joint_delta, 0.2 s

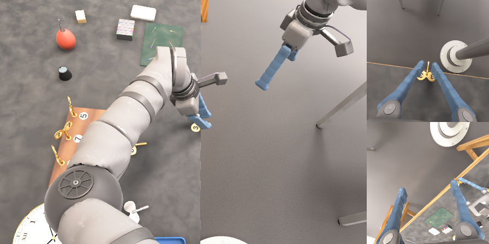R joints 91 35 -87 93 128 -114 70, 563 -162 190, 0 0 -100, -41 91 0, 124. L joints 74 21 -91 69 -97 81 -98, 562 10 23, -21 -43 -88, -90 44 0, 20. Camera 275 297 702, 39 -29 -87, -40 -91 13

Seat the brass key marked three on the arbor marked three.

L458504545441577518397500
